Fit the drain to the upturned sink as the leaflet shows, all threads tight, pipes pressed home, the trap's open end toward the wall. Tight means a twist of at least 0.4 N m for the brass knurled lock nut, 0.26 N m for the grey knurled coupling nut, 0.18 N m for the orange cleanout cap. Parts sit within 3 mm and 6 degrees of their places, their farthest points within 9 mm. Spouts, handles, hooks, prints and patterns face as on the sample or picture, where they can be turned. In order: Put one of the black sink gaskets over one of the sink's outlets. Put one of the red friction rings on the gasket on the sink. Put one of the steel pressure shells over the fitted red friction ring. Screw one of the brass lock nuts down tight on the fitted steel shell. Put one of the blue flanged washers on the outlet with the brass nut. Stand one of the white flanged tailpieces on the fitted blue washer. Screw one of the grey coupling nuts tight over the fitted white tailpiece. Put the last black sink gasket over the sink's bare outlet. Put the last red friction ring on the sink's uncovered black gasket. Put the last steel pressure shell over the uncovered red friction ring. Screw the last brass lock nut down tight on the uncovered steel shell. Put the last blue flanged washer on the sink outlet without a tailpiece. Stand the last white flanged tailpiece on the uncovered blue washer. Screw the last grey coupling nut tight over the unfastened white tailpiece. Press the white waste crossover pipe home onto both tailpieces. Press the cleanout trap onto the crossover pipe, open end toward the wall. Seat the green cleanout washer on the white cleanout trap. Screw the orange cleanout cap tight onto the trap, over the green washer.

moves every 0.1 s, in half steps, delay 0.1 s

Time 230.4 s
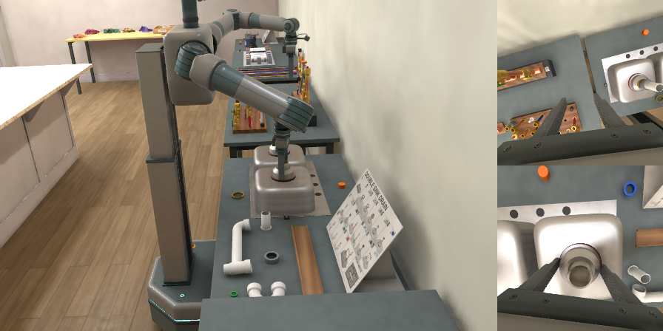C525 R533710686499600499480499402101e539616605 L555640836500600500490500401067e478566872

R499430499e514454495
R494406500501500499475e516442491
R476400503500492500500
R453412511500484500500
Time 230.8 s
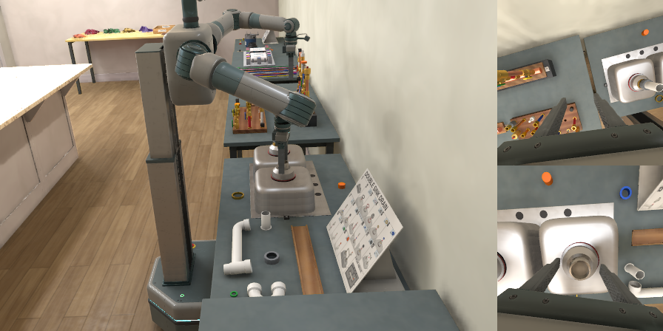C525 R533701686500600500480500402082e540610605 L556640836500600500490500401067e478566872

R420444519500474500500
R391476527500468500500
R374508532500464500500
R371530531500464500500
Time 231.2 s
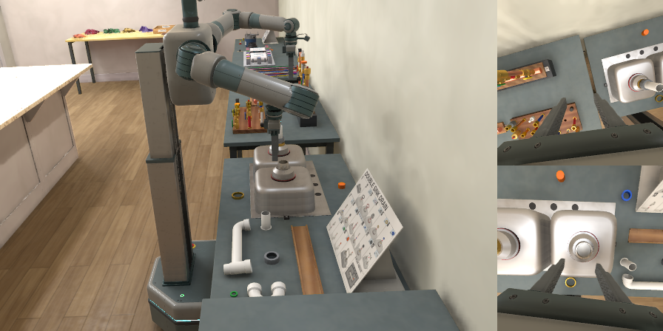C525 R523690689500600500492500400076e543606608 L555640836500600500490500401067e478566872

R374548532500466500500
R380562529500468500500
R387576528500470500500
R396588525500472500500e474592575
